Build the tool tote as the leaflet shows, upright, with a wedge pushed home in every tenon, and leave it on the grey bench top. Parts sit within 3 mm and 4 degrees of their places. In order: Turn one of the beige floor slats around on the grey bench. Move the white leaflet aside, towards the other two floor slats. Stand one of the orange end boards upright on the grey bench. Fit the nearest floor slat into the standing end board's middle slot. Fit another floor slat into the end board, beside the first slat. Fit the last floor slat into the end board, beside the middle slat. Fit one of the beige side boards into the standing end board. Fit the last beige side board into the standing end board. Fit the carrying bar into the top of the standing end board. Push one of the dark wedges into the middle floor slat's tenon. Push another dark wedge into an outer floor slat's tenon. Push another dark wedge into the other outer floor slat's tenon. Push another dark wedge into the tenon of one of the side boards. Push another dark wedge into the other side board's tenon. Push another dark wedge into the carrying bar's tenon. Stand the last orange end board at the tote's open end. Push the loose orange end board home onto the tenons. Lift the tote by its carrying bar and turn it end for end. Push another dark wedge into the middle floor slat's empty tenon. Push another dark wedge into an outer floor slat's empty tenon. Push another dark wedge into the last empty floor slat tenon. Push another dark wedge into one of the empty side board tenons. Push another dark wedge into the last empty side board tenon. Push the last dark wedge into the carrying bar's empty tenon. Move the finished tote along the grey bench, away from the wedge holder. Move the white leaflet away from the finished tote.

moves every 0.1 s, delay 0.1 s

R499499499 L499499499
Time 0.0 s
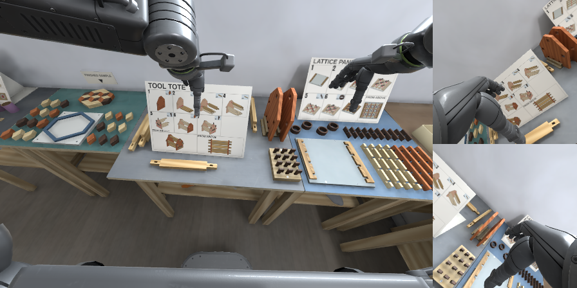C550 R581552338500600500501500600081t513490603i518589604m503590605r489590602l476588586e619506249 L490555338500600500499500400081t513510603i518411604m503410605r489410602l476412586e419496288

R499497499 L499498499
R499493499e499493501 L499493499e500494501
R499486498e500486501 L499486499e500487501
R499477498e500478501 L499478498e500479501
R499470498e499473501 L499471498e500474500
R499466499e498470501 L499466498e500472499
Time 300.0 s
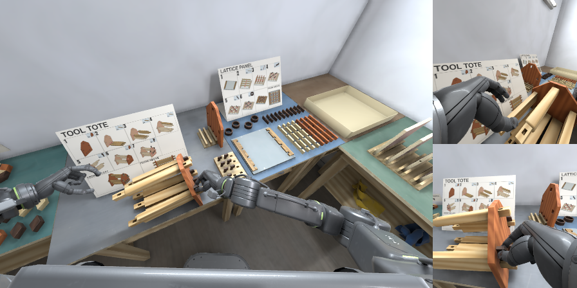C550 R485627309434573485478500598000t511534604i514547606m506537553r492535548l482534543e591605272 L408606304574566513503515401039t513487604i520435606m505435605r492466555l482467550e378547211

R502514499500500502500e502500496
R503515500499500503500
hold
R502507499
hold
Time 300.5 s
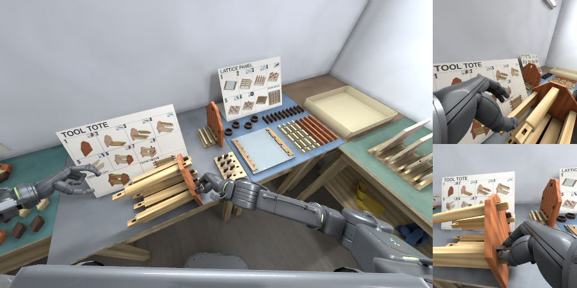C550 R485632310432572485478500598000t511534604i514547606m506538553r491535547l482535543e592605270 L408606304574566513503515401039t513487604i520435606m505435605r492466555l482467550e378547211

R501502499
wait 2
Re501496506
R500501499e504485518
Re506475530
Re506468536
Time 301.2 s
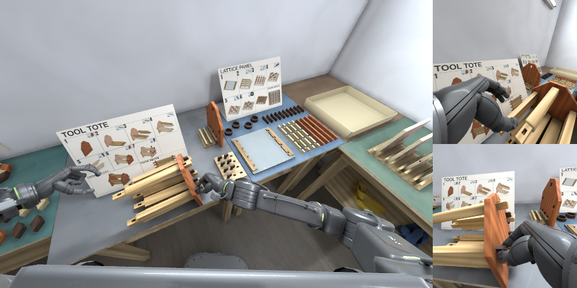C550 R485632310432571485478500598000t512534604i514547606m506538553r491535547l482535543e593604272 L408606304574566513503515401039t513487604i520435606m505435605r492466555l482467550e378547212

Re504465538
Re501463538
Re498462538
R501502500e496469530
Re497480519
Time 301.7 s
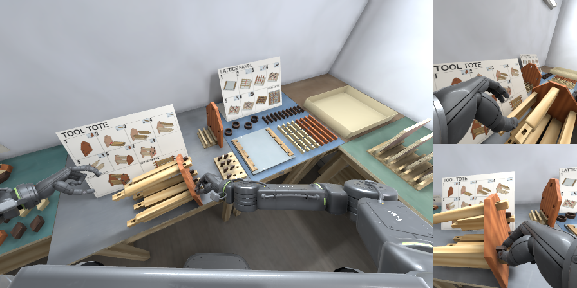C550 R485632310432571485478500598000t511534604i514547606m506538553r491535547l482535543e595590286 L408606304574566513503515401039t513487604i520435606m505435605r492466555l482467550e378547212

hold
hold
hold
hold
Rt503523489i504476487r500501500
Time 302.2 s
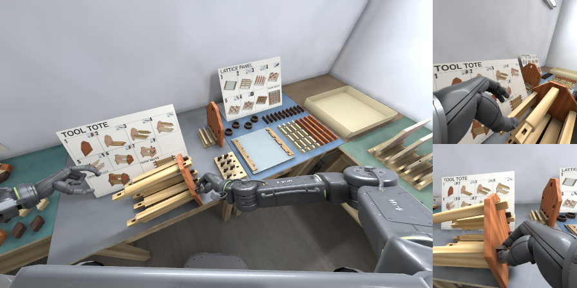C550 R485632310432571485478500598000t512534604i514547605m506538553r491535547l482535543e594585291 L408606304574566513503515401039t513487604i520435606m505435605r492466555l482467550e378547212

Rt501508497i501491497r500501500
Rt500499500i500501500r500499500
Rt500499500i499501500r500499500
Rt500499500i500502500
Rt500498500i499502500
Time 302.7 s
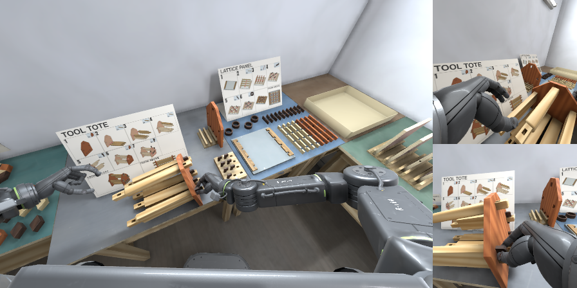C550 R485632310432572485478500598000t512532604i514549606m506538553r491535547l482535543e594585291 L408606304574566513503515401039t513487604i520435606m505435605r492466555l482467550e378547211

Rt500494500i499505500m500500501r500500501l500500501
Rt500492500i499506499m500500502r500498502l501498502
Rt501491500i500504499m500499506r500499505l500499504
Ri500502500m500499503l500499503
R501498498t502494500m500499506r500500503
R505492499t503496501r500500502l500500503
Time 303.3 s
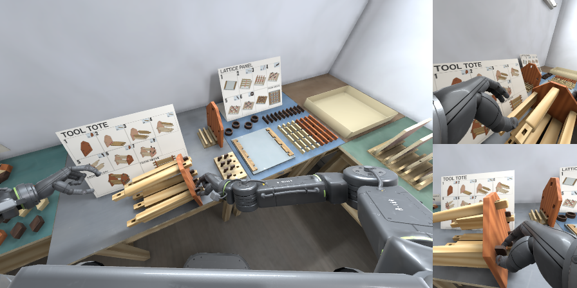C550 R485632310432572485478500598009t511524604i513555605m506537557r491534552l482533546e594585291 L408606304574566513503515401039t513487604i520435606m505435605r492466555l482467550e378547211

R510486501m500500504r500500502
R517484505
R523486510500500501500t500502501r500500502l501500501
R530495519499499503500t499504500l501500501e524480493
R536503527498499505500m499500501e525480490
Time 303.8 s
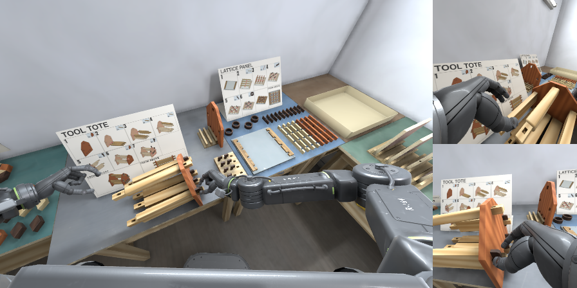C550 R490628311432572485478500598012t514521605i513555606m506536562r491534554l482533549e598581290 L408606304574566513503515401039t513487604i520435606m505435605r492466555l482467550e378547211

R542511535498498507500
R547516540498498507500
R549519542498498508500
R550520543497498508500
R550520543497498508500
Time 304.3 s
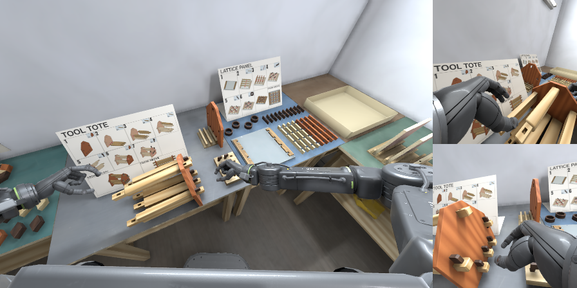C550 R505632325427565481476501597009t513524605i513555606m505536562r491534555l482533550e607575286 L408606304574566513503515401039t513487604i520435606m505435605r492466555l482467550e378547211

R550520543497498507500
R549521543497498507500
R545521540498498507500
R529521529498499505500
R512520517
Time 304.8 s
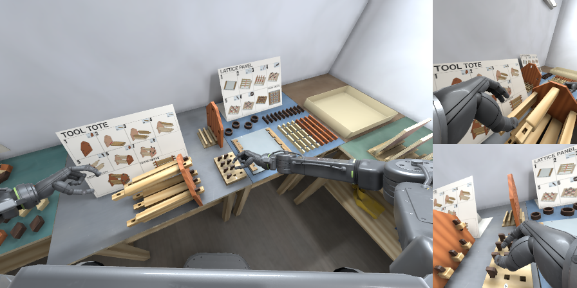C550 R524641343421556475472503596009t513524605i513555606m505536562r491534555l482533550e606573288 L408606304574566513503515401039t513487604i520435606m505435605r492466555l482467550e378547211

R501515507
hold
hold
hold
hold
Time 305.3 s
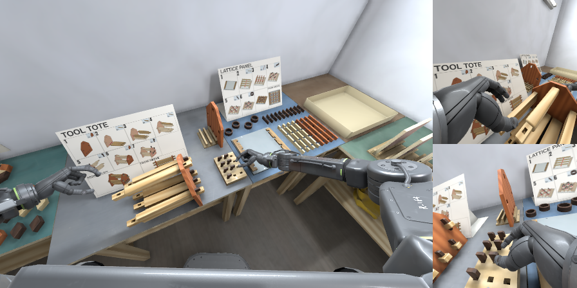C550 R527646347420554474472503596009t513524605i513555606m505536562r491534555l482533550e602576290 L408606304574566513503515401039t513487604i520435606m505435605r492466555l482467550e378547211

hold
R494504497500500501500
R488509495
R485512494
R485511494
R490508495
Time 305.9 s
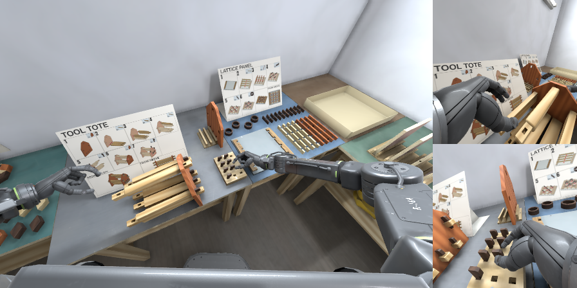C550 R523649346419553474472503596009t513524605i513555606m505536562r491534555l482533550e600580290 L408606304574566513503515401039t513487604i520435606m505435605r492466555l482467550e378547211

R495504497
hold
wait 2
Rt499505500i500494500
hold
Rt500505500i501494500
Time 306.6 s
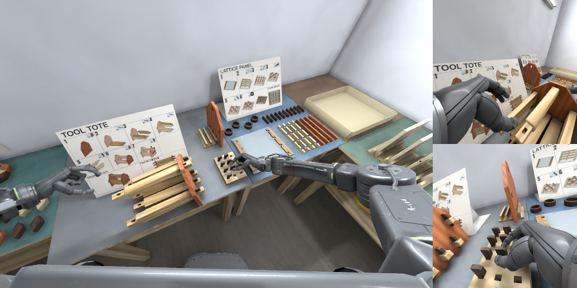C550 R521651345419553475472503596005t512526605i513552606m505536562r491534555l482533550e599581290 L408606304574566513503515401039t513487604i520435606m505435605r492466555l482467550e378547211

Rt500505500i501494500
Rt501505500i501494500
Rt500505500i500494499
Rt501504498i501494497
Rt501509496i502490496m501500498r500500498l500500498
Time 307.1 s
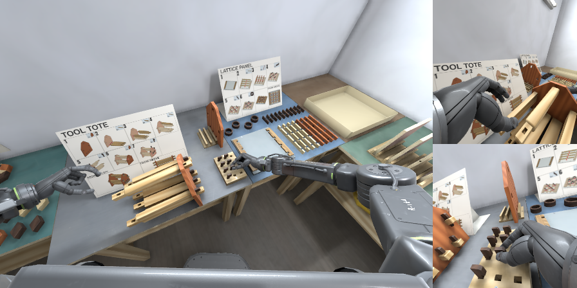C550 R521651346419553475472503596000t513530605i513546606m505536562r491534555l482533550e599581290 L408606304574566513503515401039t513487604i520435606m505435605r492466555l482467550e378547211

Rt501512495i502489495m501500497
Rr500500497
Rm500500497l501500498
Rm500500497r500500498
hold
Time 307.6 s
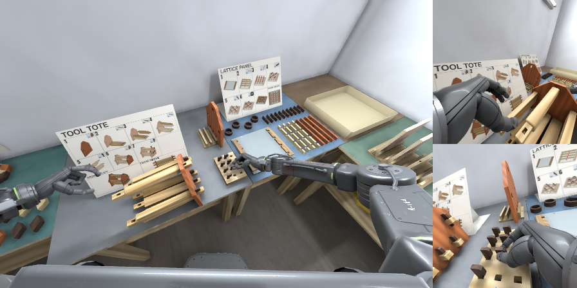C550 R521651345419553475472503596000t512531604i514546605m506537558r492534552l483533547e599581290 L408606304574566513503515401039t513487604i520435606m505435605r492466555l482467550e378547211

Rm500500497r500500498l500500498
hold
hold
Rm500500498r500500498l501499500
Rm500500499
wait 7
R501491499
R500482499
R498474498
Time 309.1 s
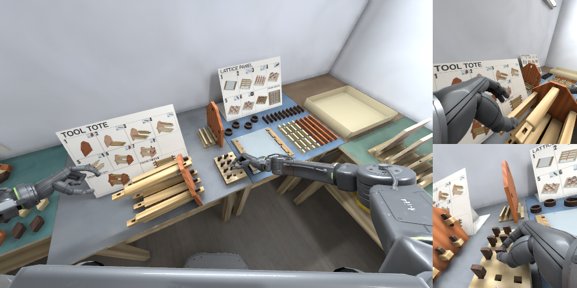C550 R521650345419553475472503596000t512531604i514546605m506537554r492533549l483532545e599581290 L408606304574566513503515401039t513487604i520435606m505435605r492466555l482467550e378547211

R494471496499500499500
R489471495499500498500
R484473494498500497500
R480473492497500496500
R476472491496500496500
